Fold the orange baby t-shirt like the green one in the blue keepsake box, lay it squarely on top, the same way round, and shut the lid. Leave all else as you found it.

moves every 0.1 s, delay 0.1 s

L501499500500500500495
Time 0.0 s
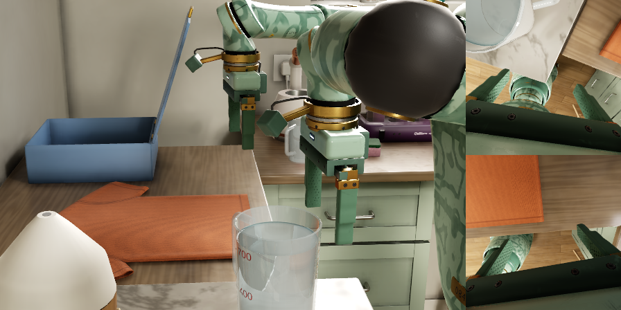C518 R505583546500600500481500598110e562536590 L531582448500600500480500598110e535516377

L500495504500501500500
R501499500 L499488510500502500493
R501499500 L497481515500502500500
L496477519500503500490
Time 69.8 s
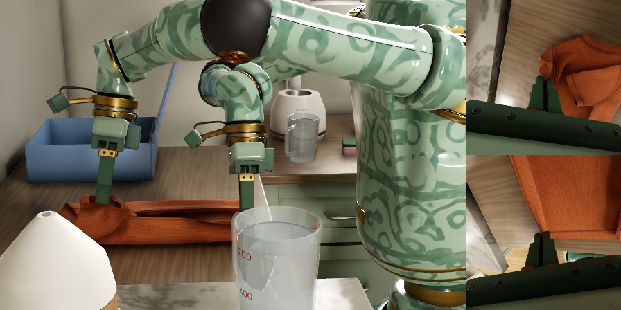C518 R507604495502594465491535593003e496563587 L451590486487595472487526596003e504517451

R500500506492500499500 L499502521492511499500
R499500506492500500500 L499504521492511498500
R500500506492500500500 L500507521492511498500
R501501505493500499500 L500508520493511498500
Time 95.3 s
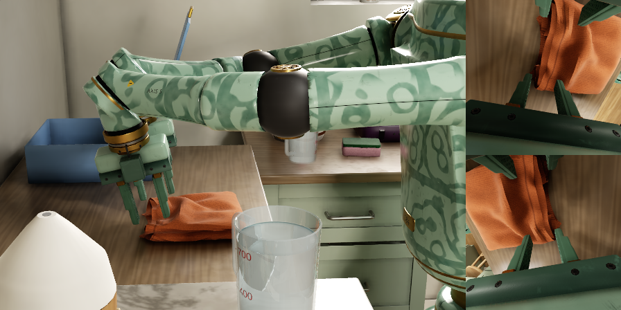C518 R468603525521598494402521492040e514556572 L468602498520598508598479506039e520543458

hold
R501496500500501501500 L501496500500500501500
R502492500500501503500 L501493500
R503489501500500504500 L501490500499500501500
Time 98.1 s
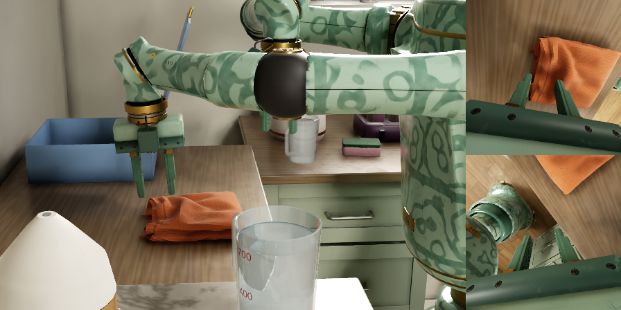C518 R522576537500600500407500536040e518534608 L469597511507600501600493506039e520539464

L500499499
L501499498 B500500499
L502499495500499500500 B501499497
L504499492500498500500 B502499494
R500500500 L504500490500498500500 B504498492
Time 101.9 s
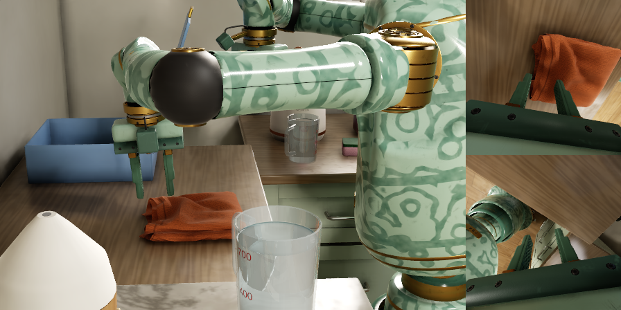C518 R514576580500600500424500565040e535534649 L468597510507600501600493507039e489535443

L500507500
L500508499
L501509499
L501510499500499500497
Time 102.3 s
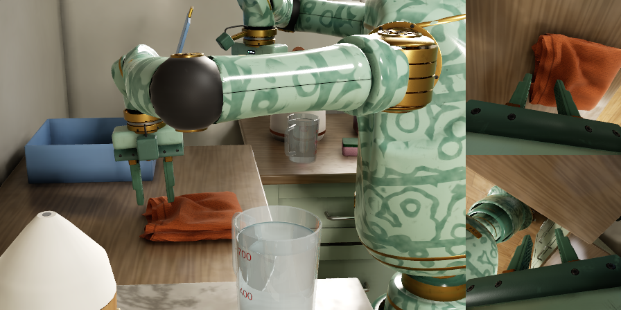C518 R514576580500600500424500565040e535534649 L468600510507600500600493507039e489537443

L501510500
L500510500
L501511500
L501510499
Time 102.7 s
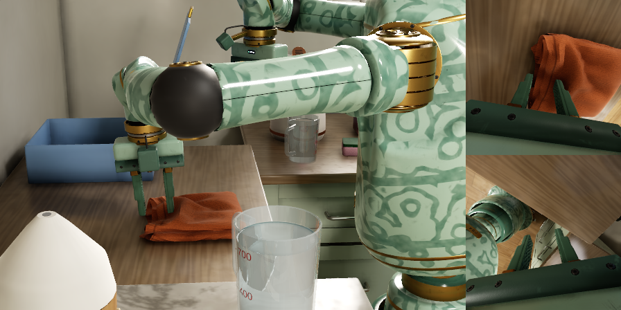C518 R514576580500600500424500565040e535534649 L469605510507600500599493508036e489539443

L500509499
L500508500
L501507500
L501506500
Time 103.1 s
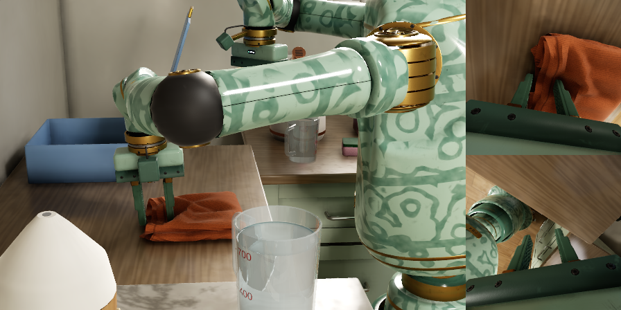C518 R514576580500600500424500565040e535534649 L469609510507600500599493508036e489542443

L501503500500499500500
hold
L500502500500500500500
hold
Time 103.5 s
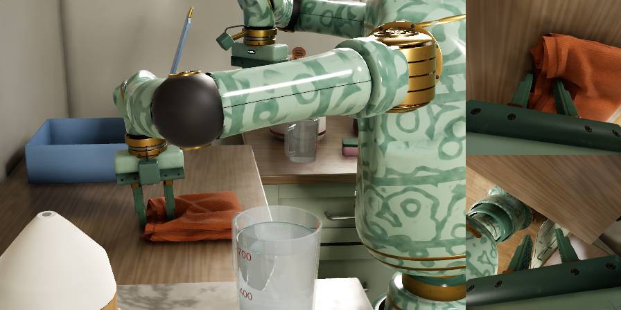C518 R514576580500600500424500565040e535534649 L469610510507600501599493509036e489542443

L501502499500500500497
L501502499500500500493
L501502500
L501502500500500501496
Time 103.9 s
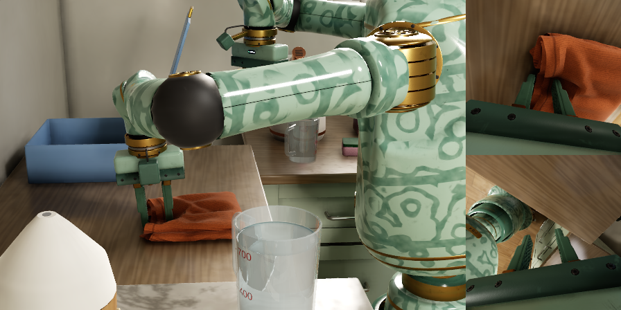C518 R514576580500600500424500566040e535534649 L469610510508600501599492508030e489542443

L502502500
L502502500500500501495
L503502500
L503502499500500500495
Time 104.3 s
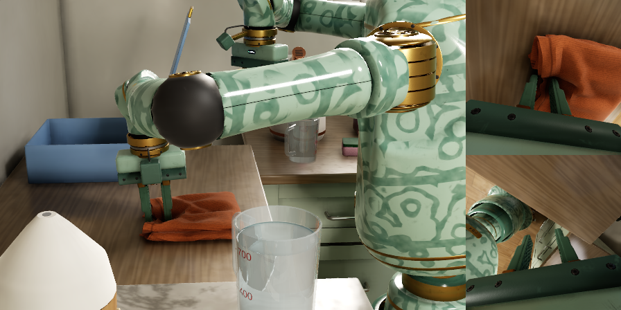C518 R514576580500600500424500565040e535534649 L469609510507600501599493508021e489542443

L503502499
L502502499500500500496
L503502500
L503502500500500500496
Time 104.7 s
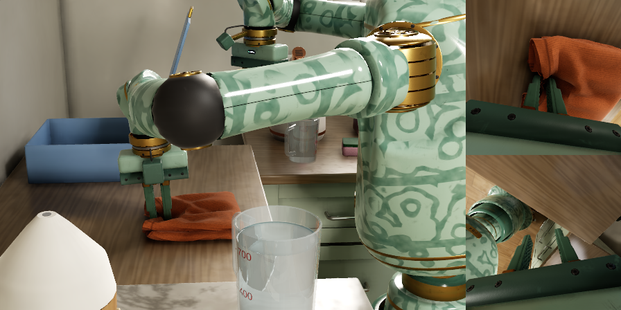C518 R514576580500600500424500566040e535534649 L470609510508600501599492508013e490542443

L503502499
L503502499499500500497
hold
L503502500
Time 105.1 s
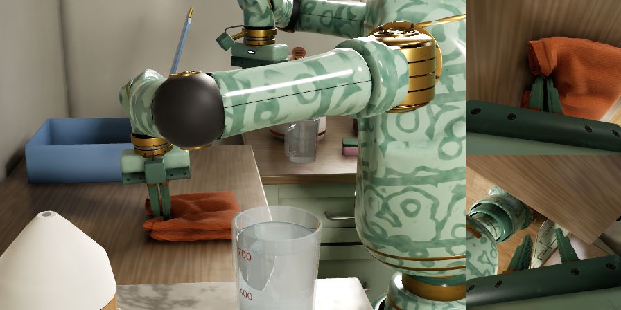C518 R514576580500600500424500566040e535534649 L471609510508600500599492508004e490542443

L503502500
L503502500
L503502499
hold
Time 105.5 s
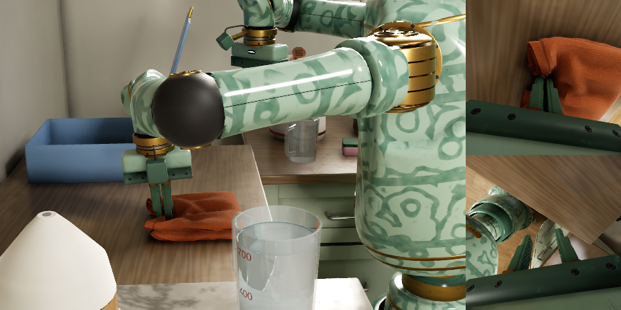C518 R514576580500600500424500565040e535534649 L472609510507600500599493508004e489542443

hold
hold
L501499500
L501497500
L501494499
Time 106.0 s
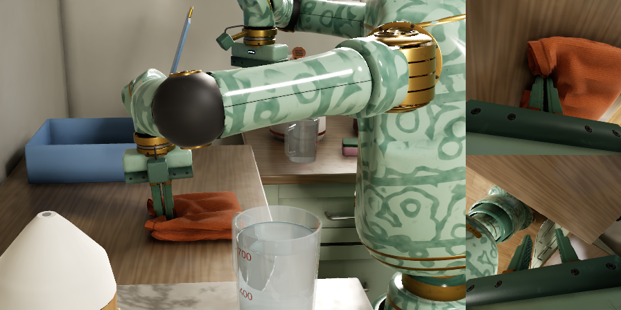C518 R514576580500600500424500565040e535534649 L472609510508600500599492508004e490542443

L501491499
L501488500500499501500
L501487500500499502500
L501485500500500502500
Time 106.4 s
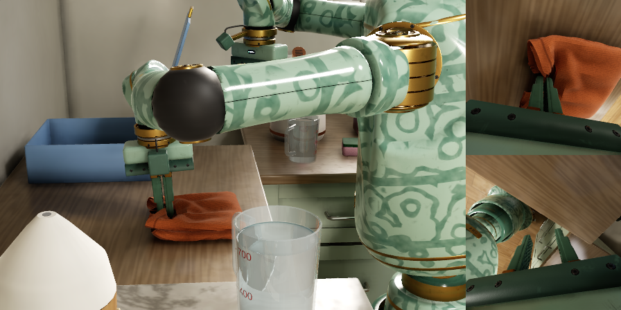C518 R514576580500600500424500565040e535534649 L472605510507600500599493509003e490540442

L501484500500500502500
L503484500500499502500
L503484500500499502500
L503485500500500502500
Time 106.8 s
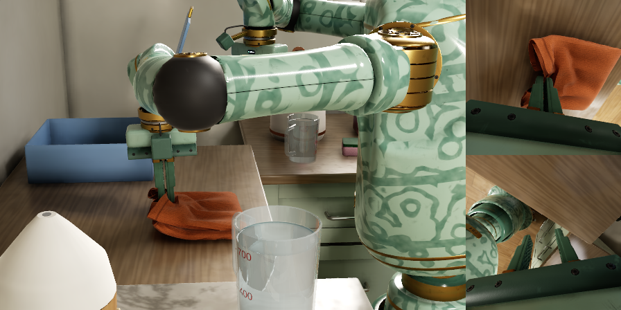C518 R514576580500600500424500565040e535534649 L473598510503600501599497510003e490536441

L503485500499500502500
L503487500499499502500
L503490500
L502494499
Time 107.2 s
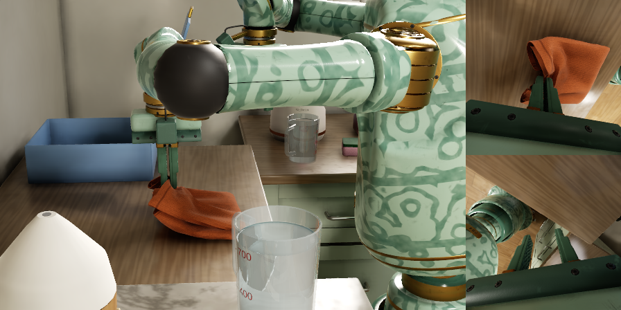C518 R514576580500600500424500566040e535534649 L474592510500600500599500510003e491533441

hold
hold
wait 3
L500499501
hold
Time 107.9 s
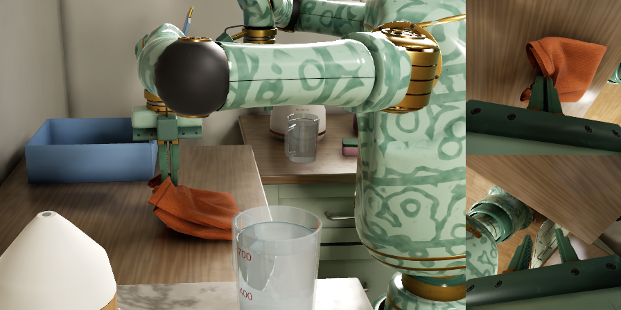C518 R514576580500600500424500565040e535534649 L474591510500600500599500510003e491532440

hold
L500500500
hold
L500499500
L501496500500500501500
L501493500
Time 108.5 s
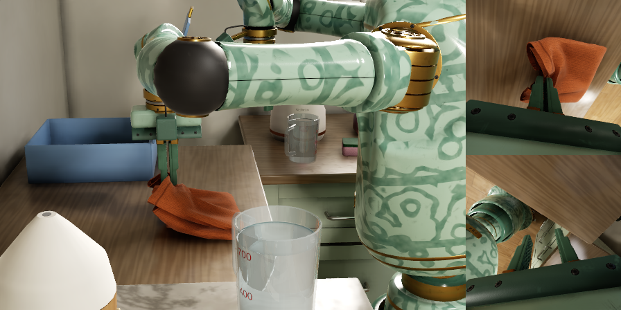C518 R514576580500600500424500565040e535534649 L474591510500600500599500510003e491532441

L500491500
L500489500
L500488500
L500487500
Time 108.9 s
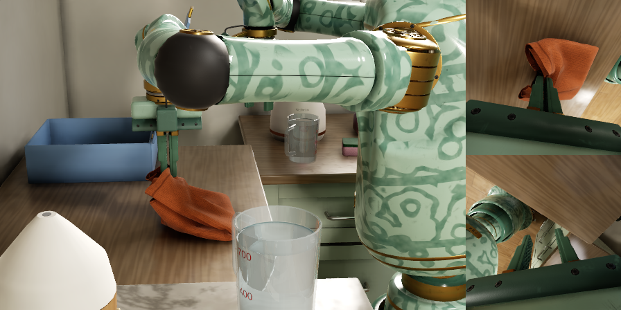C518 R514576580500600500424500565040e535534649 L474587510500600500599500510003e491530441

L500486500500499501500
L500485500
L500484499
L500484500
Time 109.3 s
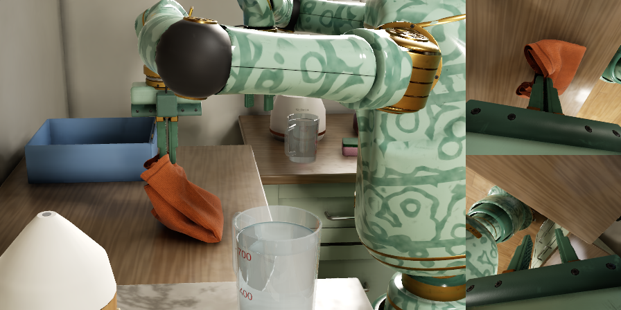C518 R514576580500600500424500565040e535534649 L474581510499600500599501511003e491526441

L500484500
L500484500
L499483500500499501500
L498483499
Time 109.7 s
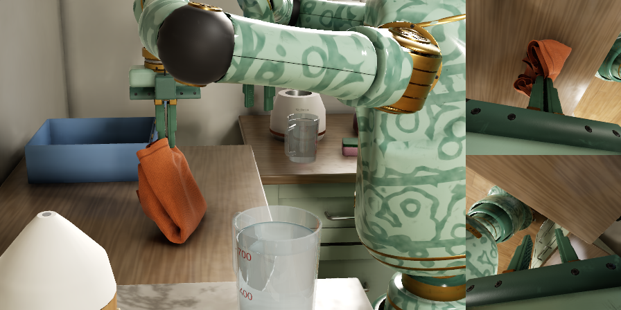C518 R514576580500600500424500565040e535534649 L474574510499600500599501511003e492523441

L495484499499498501500
L492484499499498502500
L490485499499499502500
L489485499499499502500
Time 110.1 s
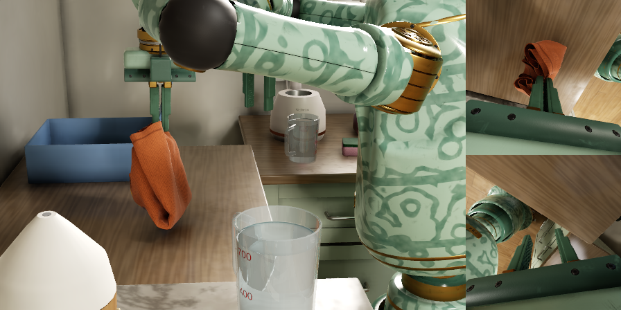C518 R514576580500600500424500565040e535534649 L471567510496600499599504514003e493518442

L488486498
L488487498500498502500
L488488498
L489489499500499501500
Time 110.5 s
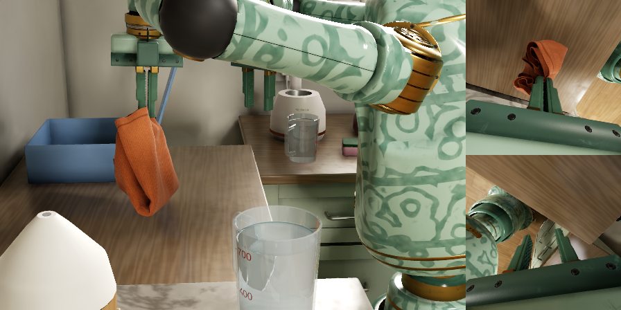C518 R514576580500600500424500565040e535534649 L465561509494600498599506516003e493515443

L490491499499499501500
L492492499
L496495499
L499498499500500501500
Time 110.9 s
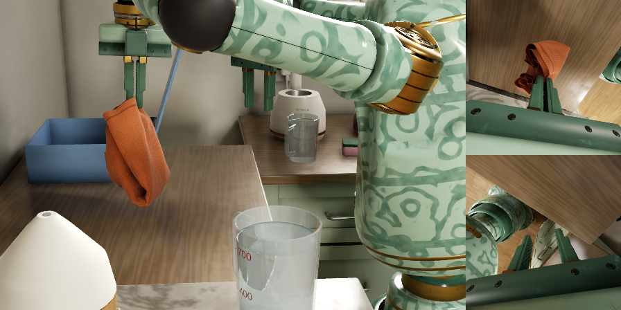C518 R514576580500600500424500565040e535534649 L461558509494600498598507517003e493514445

hold
hold
hold
hold
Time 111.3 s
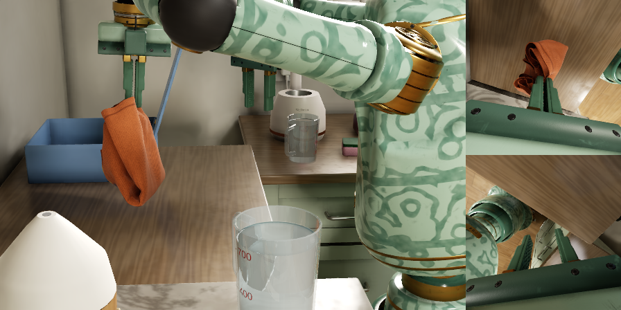C518 R514576580500600500424500565040e535534649 L461558509493600498598507517003e493513445

hold
hold
hold
hold
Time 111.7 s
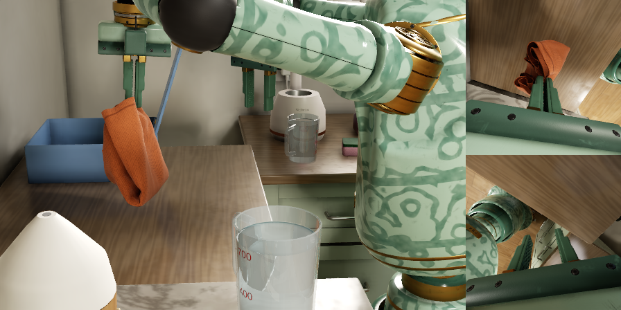C518 R514576580500600500424500565040e535534649 L461558509493600498598507517003e493513445

hold
hold
hold
hold
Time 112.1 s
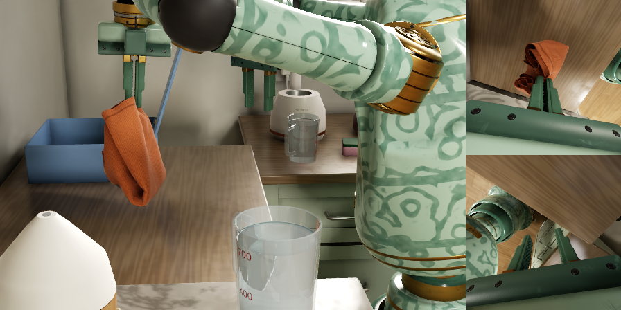C518 R514576580500600500424500566040e535534649 L461558509493600498598507517003e493513445

hold
hold
hold
hold
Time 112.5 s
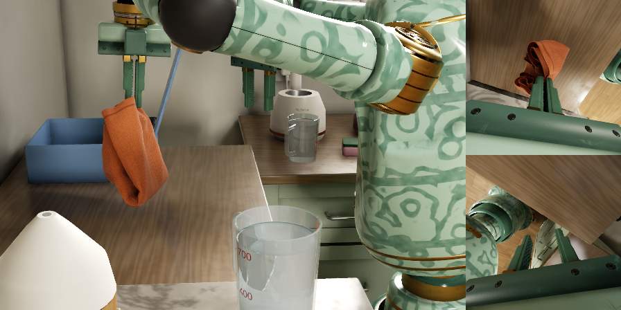C518 R514576580500600500424500565040e535534649 L461558509493600498598507517003e493513445

hold
hold
hold
hold
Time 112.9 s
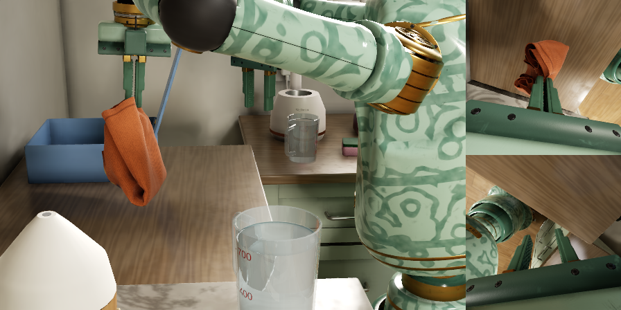C518 R514576580500600500424500565040e535534649 L461558509493600498598507517003e493513445

hold
hold
hold
hold
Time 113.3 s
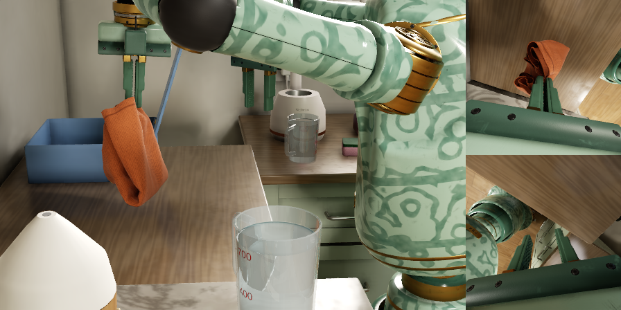C518 R514576580500600500424500565040e535534649 L461558509493600498598507517003e493513445

hold
hold
hold
hold
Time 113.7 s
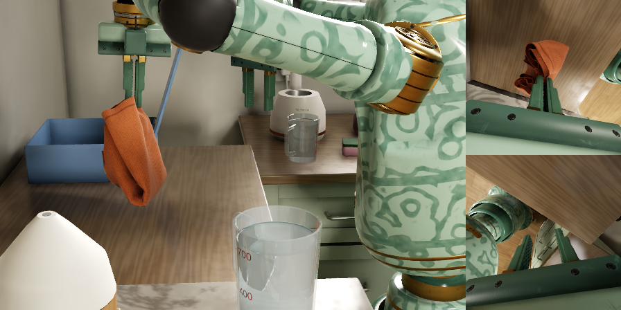C518 R514576580500600500424500565040e535534649 L461558509493600498598507517003e493513445

hold
hold
hold
hold
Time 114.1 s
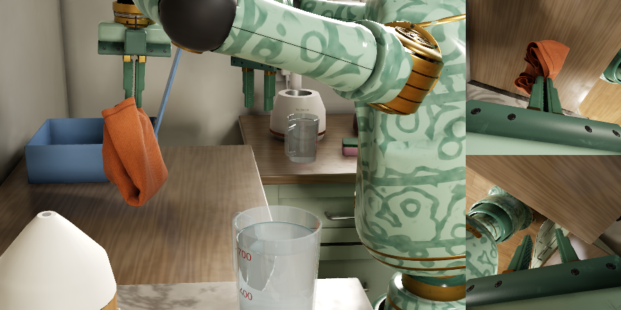C518 R514576580500600500424500565040e535534649 L461558509493600498598507517003e493513445

hold
hold
hold
hold
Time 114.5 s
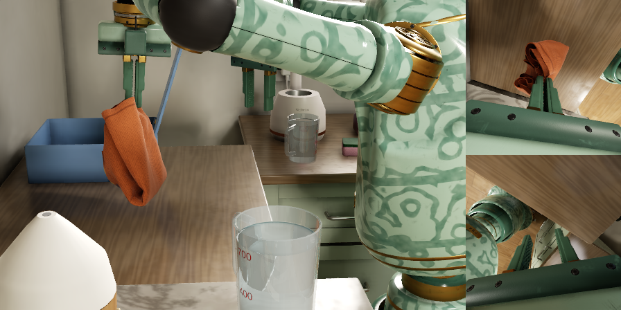C518 R514576580500600500424500565040e535534649 L461558509493600498598507517003e493513445

hold
hold
hold
hold
hold
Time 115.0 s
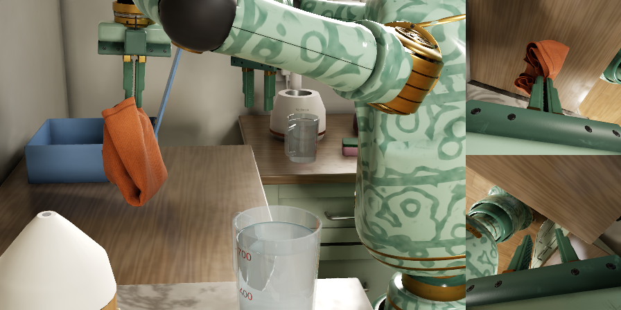C518 R514576580500600500424500565040e535534649 L461558509493600498598507517003e493513445

hold
hold
L496499499500498501500
L492498498500497501500
L489497497500496502500
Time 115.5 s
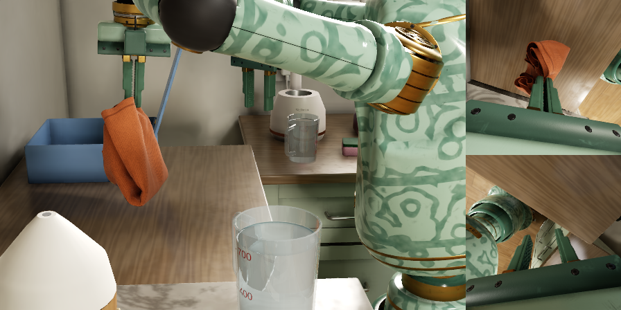C518 R514576580500600500424500565040e535534649 L460557508493600498598508518003e493513445

L488497496500495503500
L486496495499494503500
L484496495499494503500
L483496495500494503500
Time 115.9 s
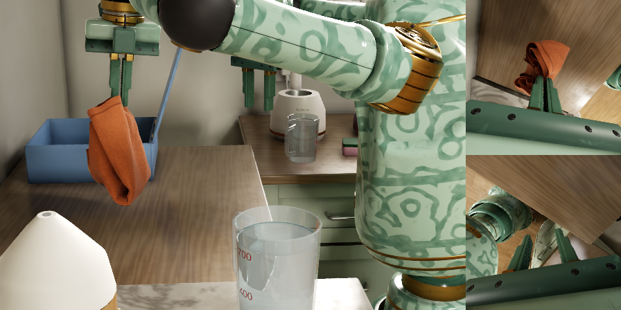C518 R514576580500600500424500565040e535534649 L455556507490599496596511525003e492513445

L482496494500494503500
L482495494499493504500
L481495494499492504500
L480495494499492504500
